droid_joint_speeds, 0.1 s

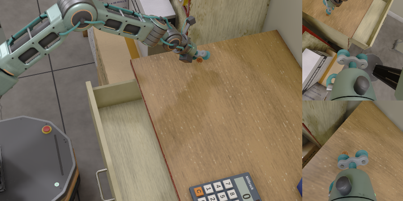R joints 124 -8 -3 74 -6 -7 139, 782 -169 47, 67 9 -74, 61 -63 48, 40. L joints 145 31 57 113 30 -30 116, 493 47 217, 20 -55 -81, -96 -28 -5, 40. Torso joints 604. Camera 298 -1190 1254, 17 58 -80, 96 -28 1

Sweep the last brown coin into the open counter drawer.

[-0.32, 0.02, 0.01, -0.53, 0.05, -0.21, -0.01, 0.00, 0.01, 0.00, 0.01, 0.01, 0.00, 0.01, 0.01, 0.00, 0.000]
